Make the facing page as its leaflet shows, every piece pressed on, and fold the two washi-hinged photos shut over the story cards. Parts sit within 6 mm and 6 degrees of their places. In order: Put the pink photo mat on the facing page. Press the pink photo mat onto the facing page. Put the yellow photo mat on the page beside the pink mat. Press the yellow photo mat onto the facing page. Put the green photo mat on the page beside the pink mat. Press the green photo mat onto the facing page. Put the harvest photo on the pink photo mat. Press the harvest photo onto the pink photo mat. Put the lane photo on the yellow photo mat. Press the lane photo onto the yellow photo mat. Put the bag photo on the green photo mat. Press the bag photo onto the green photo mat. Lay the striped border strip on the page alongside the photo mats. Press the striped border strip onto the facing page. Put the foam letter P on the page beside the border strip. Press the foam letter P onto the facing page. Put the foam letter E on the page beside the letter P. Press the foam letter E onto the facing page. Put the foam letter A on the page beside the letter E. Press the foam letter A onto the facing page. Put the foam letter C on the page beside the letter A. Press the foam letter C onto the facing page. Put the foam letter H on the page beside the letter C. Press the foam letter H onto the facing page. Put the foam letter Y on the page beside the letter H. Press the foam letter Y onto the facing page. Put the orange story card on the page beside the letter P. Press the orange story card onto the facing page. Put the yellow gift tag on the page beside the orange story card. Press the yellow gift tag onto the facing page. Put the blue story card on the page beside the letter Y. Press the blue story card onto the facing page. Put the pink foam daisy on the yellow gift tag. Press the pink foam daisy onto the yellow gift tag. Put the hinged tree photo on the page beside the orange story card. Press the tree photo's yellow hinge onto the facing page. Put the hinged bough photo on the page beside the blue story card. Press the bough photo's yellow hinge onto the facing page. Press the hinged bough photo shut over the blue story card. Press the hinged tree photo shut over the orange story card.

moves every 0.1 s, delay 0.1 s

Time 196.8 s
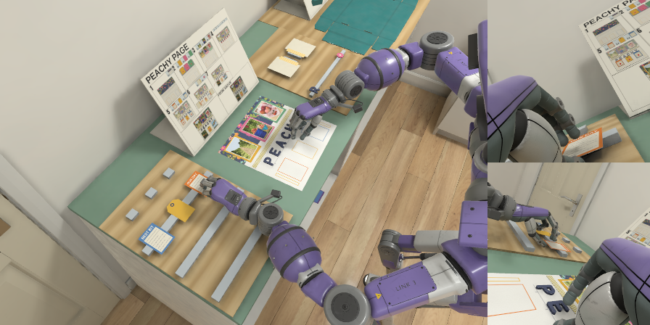C555 R545722429467589469413459474010t515529625i516564625m506543575r490540566e649676478 L476729384444569546565571474020t515470625i524435625m506435625r490460566e558701292

L495498504496500502500t500499500i500502500m500502500
L496498504495500502500t500495499m500501500r500500499
L496497504494500503500t500497500m500501500r500500501
L498498504493500503500t500495500i500505500m500504500
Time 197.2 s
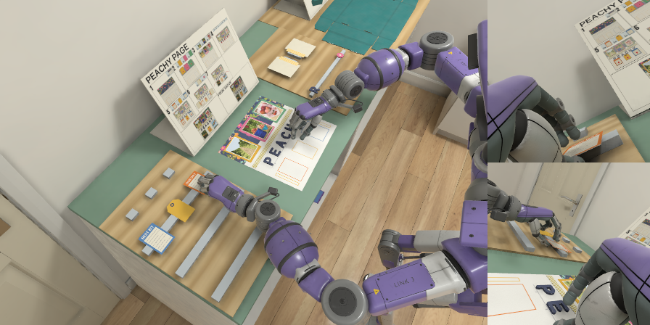C555 R545722429468589469413459474010t515529625i516564625m506543575r490540566e649676478 L474728386442569543564571470017t515469624i524437625m506436625r490460566e556700295

L499498504492500503500r500500501
L499498502495500502500t500495500i500505500m500505500
L499497501498500501500t500495500i500505500m500505500
Lt500495500i500505500m500505500
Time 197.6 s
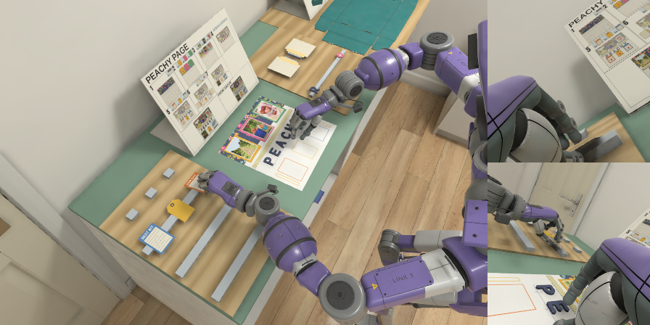C555 R545722429467589469413459474010t515529625i516564625m506543575r490540566e649676478 L473728387440571537561571464007t515464625i524442625m506441625r490460567e555698297

L499498500t500495500i500506500m500505500
L499494500t500497500i500505500m500505500
L499489501t500497499i500502499m500501500r500500499
L498482502t500493497i499503498m500501498r500500498e495486499
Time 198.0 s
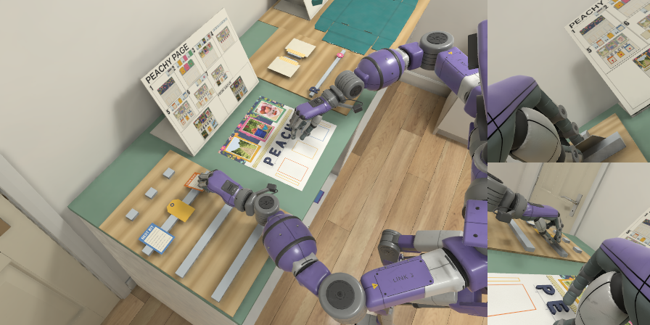C555 R545722429468589469413459474010t515529625i516564625m506543575r490540566e649676478 L473726387440571536561571464000t515461625i524446626m506446626r490460567e555697297

L498475503r500500497e494481498
L503469504498500497500t500493498i499503499m500503499r500500497e492474498
L511465506497500494500t501495499r500500497e492468496
L526467509495500492500i499504499e492466498
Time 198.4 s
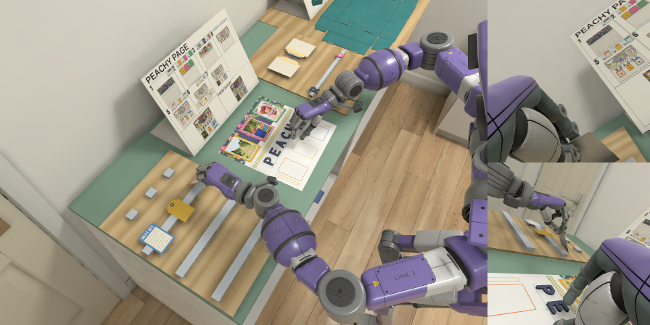C555 R545722429468589469413459474010t515529625i516564625m506543575r490540566e649676478 L473717388440572536562569463000t515458624i524447625m507445625r490460564e552689296

L540474513494499490500r500499498e495471498
L549481515493499489500e496477502
L553488516493499489500e496481507
L553495516494499489500e496486512
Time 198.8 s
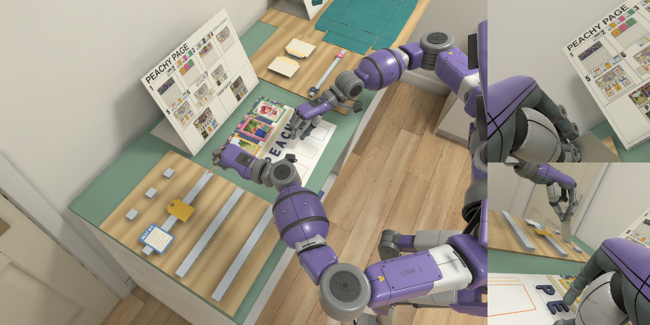C555 R545722429467589469413459474010t515529625i516564625m506543575r490540566e649676478 L488705393450582529571558459000t515459625i524447626m507446626r490459561e550677295

L553498518494499489500e496490517
L553500519494499489500e496492523
L552503519494499490500e496493527
L551507521494499490500e497496533
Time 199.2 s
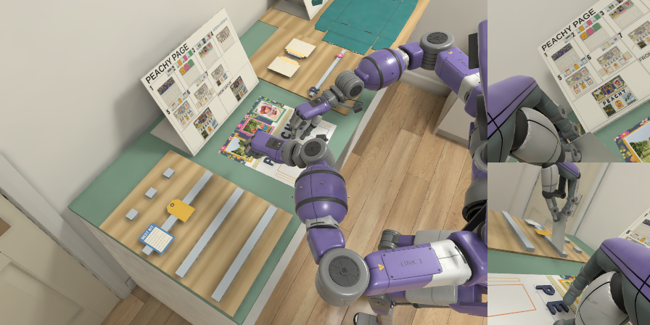C555 R545722429467589469413459474010t515529625i516564625m506543575r490540566e649676478 L511704400463590521579543456000t515459625i524447626m507446626r490459561e548673302

L548510523494499489500e498498536
L538510522495500491500
L525510517496500494500
L512506510
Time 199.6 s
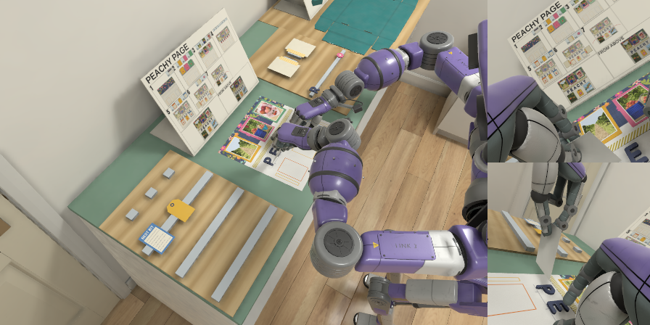C555 R545723429468589469413459474010t515529625i516564625m506543575r490540566e649676478 L531708408476596513584528454000t515459625i524447626m507446626r490459561e547672315

L504503503499500498500
hold
L499500500
L498501501499499500500i500503499m499504498
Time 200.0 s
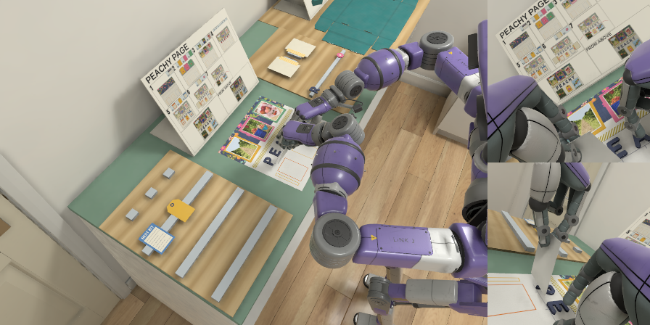C555 R545722429468589469413459474010t515529625i516564625m506543575r490540566e649676478 L534710411479597511585524453000t515459625i524447626m507446626r490459561e547672319

L495506503495496496500
L492511504491494492500
R500500500 L494514503493495494500
L498514501
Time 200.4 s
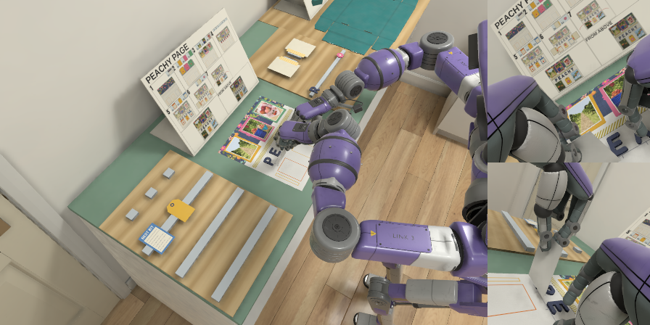C555 R545722429467589469413459474010t515529625i516564625m506543575r490540566e649676478 L532713411484599504588516456000t515459625i525447626m506446625r490459561e548672323

L500513499500500500500
L500511499t501496499i499502499m500502499e500502499
L500507500t500499500i500501500m500501500
Lt500501500i500499500m500499500
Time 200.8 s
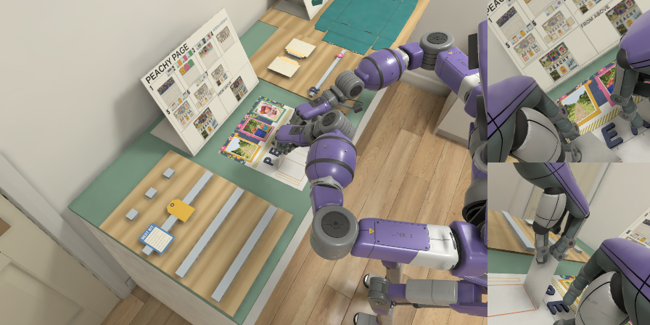C555 R545722429468589469413459474010t515529625i516564625m506543575r490540566e649676478 L532717411486599502589513457000t515459625i524447626m506446625r490459561e548674325

Lt500502500i500499500m500498500
Lt500502500i500498500m500498500
Lt500503500i500497500m500497500
Lt500507500i500494500m500495500r500500501
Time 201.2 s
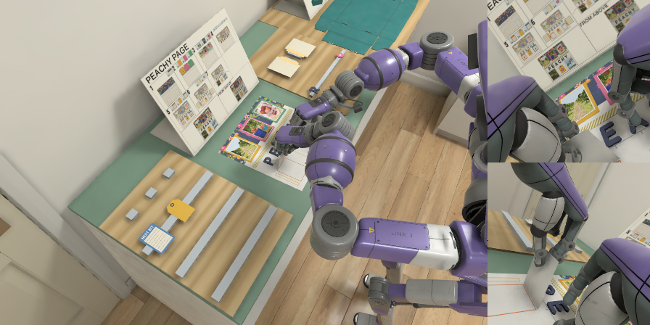C555 R545722429468589469413459474010t515529625i516564625m506543575r490540566e649676478 L532718411486599502589513457000t515460625i525446626m506444625r490459561e548674325

Lt500508500i500494500r500501503
Lt501508500i499496500m500497500r500501504
hold
L500501500r500500502
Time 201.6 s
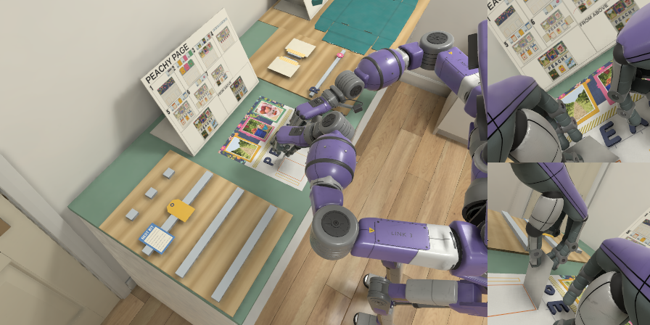C555 R545722429467589469413459474010t515529625i516564625m506543575r490540566e649676478 L532718411486599502589513457013t515468624i524440626m506440625r490459564e548674325

L499502501
L497503501r500500501
L497505501t500499500
L498506501t500498500
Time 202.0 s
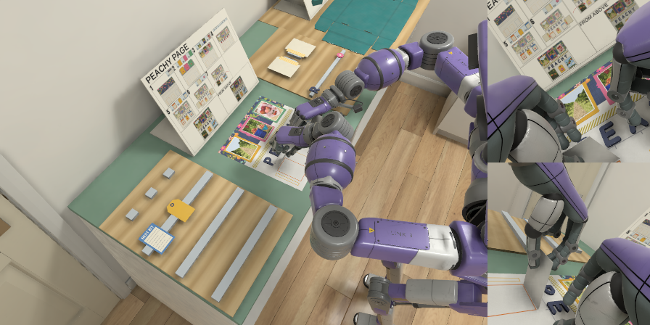C555 R545722429467589469413459474010t515529625i516564625m506543575r490540566e649676478 L531719412486599502589513457016t515470624i524439626m506439625r490460565e548674325

L500504501t500497500
L501501500
L504498497503502504500
L507495495506503507500
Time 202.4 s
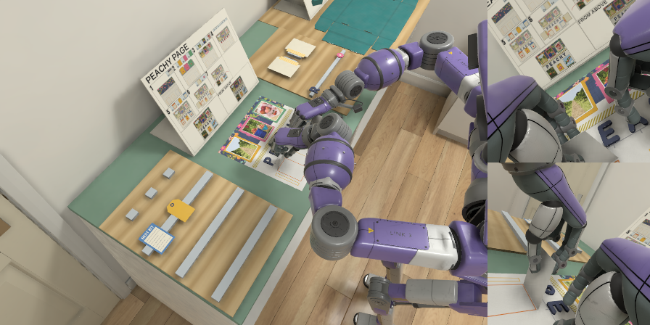C555 R545722429468589469413459474010t515529625i516564625m506543575r490540566e649676478 L531721412486599501589513457013t516468624i524439626m506439625r490460566e548675325

L509494494508504508500
L509495494508504508500
L506498496505502506500
hold
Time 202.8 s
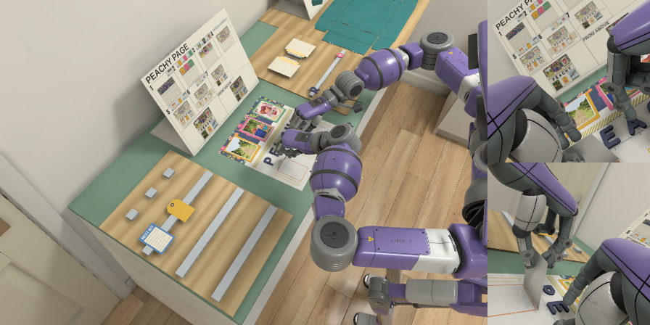C555 R545722429467589469413459474010t515529625i516564625m506543575r490540566e649676478 L534718410476596513585527455013t516467624i524439626m506439625r490460566e548677319

L500500500500500500500
hold
L501500500500500500500
L506502498502499504500
